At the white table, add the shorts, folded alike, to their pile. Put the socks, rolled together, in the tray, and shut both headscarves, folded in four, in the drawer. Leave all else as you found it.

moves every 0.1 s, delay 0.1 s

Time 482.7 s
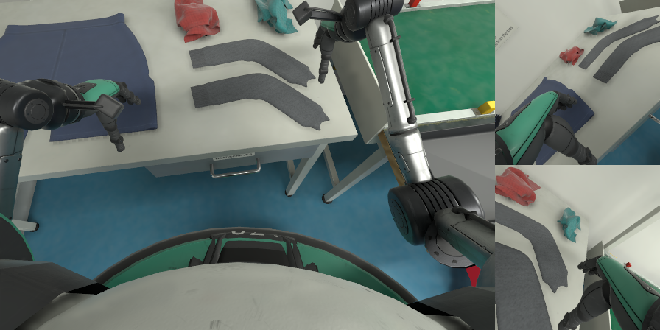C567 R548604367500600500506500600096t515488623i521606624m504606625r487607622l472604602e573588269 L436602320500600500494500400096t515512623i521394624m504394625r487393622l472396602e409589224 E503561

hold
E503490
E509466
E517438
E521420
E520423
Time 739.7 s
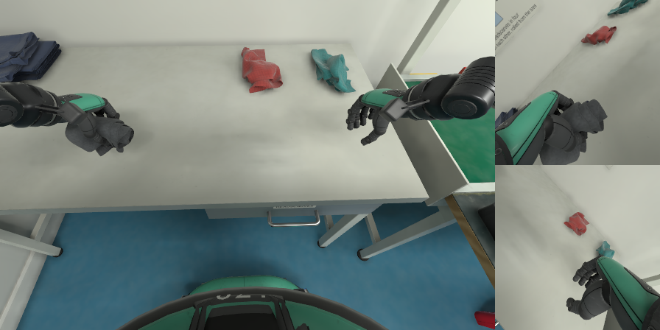C557 R567597336500600500469500595033t515523624i521570626m504571625r487571622l472573609e628534249 L422601336500600500480500402021t515472624i521436625m504435625r487441622l472439609e374539240 E497552

Le501511497
Le502514497
Le502515496
Le503518496
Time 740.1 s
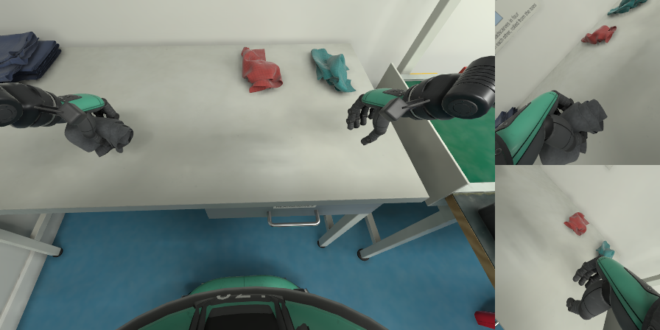C557 R567597336500600500469500595033t515523624i521570626m504571625r487571622l472573609e628534249 L421601336500600500479500402021t515472624i521436625m504435625r487441622l472439609e375543239 E497552

L500499500e505522497
Le507527496
Le510532495
Le514538495
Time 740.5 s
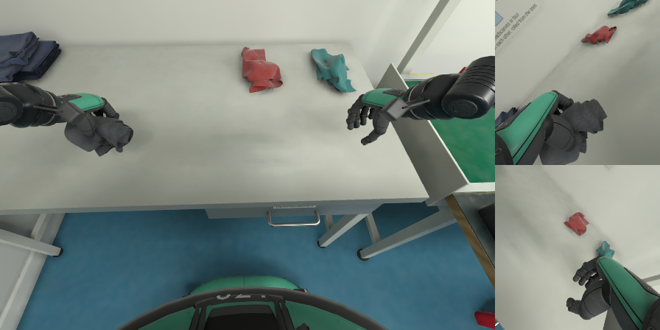C557 R567597336500600500469500595033t515523624i521570626m504571625r487571622l472573609e628534249 L422600336500600500479500402021t515472624i521436625m504435625r487441622l472439609e376551238 E497552

L499500500e518542496
Le523544498
Le527544500
Le531543502
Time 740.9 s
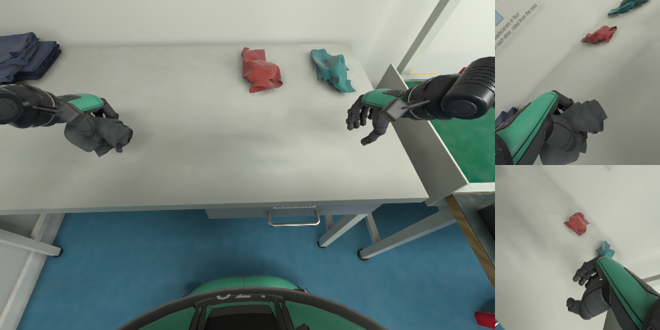C557 R567597336500600500469500595033t515523624i521570626m504571625r487571622l472573609e628534249 L421601336500600500479500402021t515472624i521436625m504435625r487441622l472439609e383567236 E497552

L500499500500500500500e529536503
Le518520503
hold
hold
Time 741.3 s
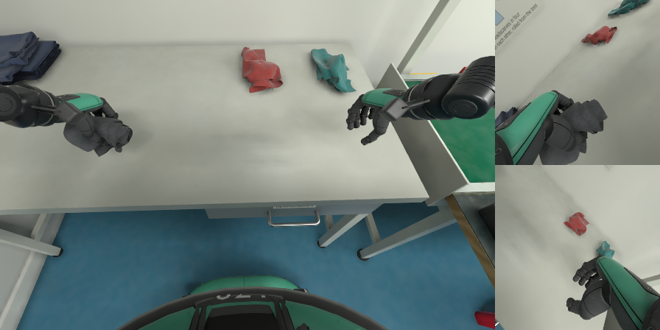C557 R567597336500600500469500595033t515523624i521570626m504571625r487571622l472573609e628534249 L421601336500600500479500402021t515472624i521436625m504435625r487441622l472439609e394581237 E497552

hold
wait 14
B500501500
B501505501
B502511502
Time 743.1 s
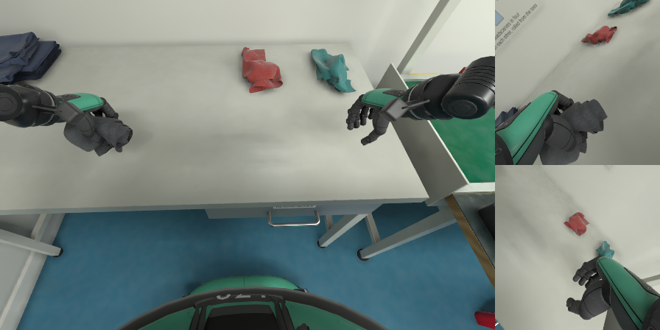C557 R567597336500600500469500595033t515523624i521570626m504571625r487571622l472573609e628534249 L421601336500600500479500402021t515472624i521436625m504435625r487441622l472439609e394581237 E497552

B503520503
B504529504
B505537506
B507544507
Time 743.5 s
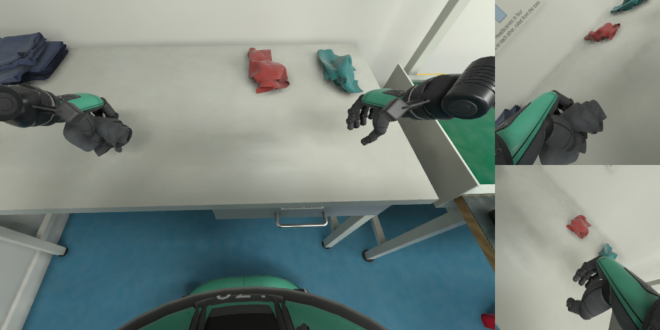C557 R567597336500600500469500595033t515523624i521570626m504571625r487571622l472573609e627534249 L421600336499600500479500402021t515472624i521436625m504435625r487441622l472439609e393581237 E497552

B508550508
R499500500 B509556509
L499501500 B509561510
B509566511
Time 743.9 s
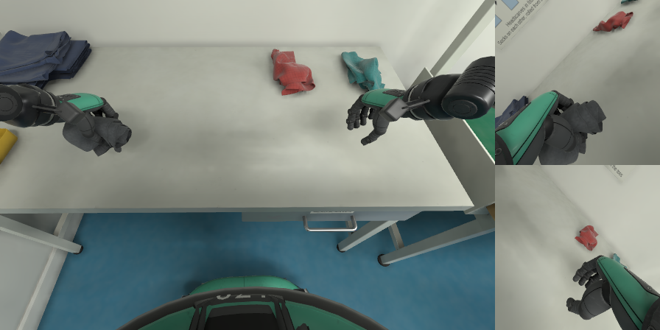C557 R567597336500600500469500595033t515523624i521570626m504571625r487571622l472573609e628534249 L421600336500600500479500402021t515472624i521436625m504435625r487441622l472439609e393581237 E497552

B510569511
B510572512
B511573512
B511574512
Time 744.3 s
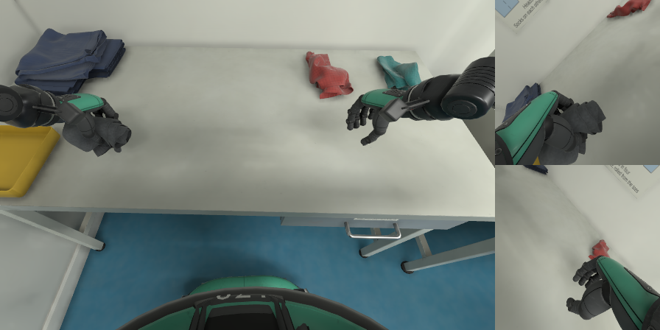C557 R567597336500600500469500595033t515523624i521570626m504571625r487571622l472573609e628534249 L421601336500600500479500402021t515472624i521436625m504435625r487441622l472439609e394581237 E497552

B511573511
B510572511
B510570511
B510567511
